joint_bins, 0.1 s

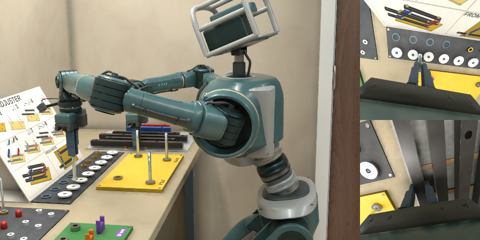R joints 101 62 -102 106 -85 87 -137, 442 -300 27, 0 0 -100, 1 -100 0, 25. L joints 113 32 -105 87 -71 89 -132, 505 151 116, 1 0 -100, -8 -100 0, 8. Torso joints 247. Base. Camera -96 1515 516, 19 -96 -21, -98 -19 -2

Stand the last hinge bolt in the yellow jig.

128 128 128 128 128 128 128 29 130 128 132 142 130 127 134 1 128 128 128 128
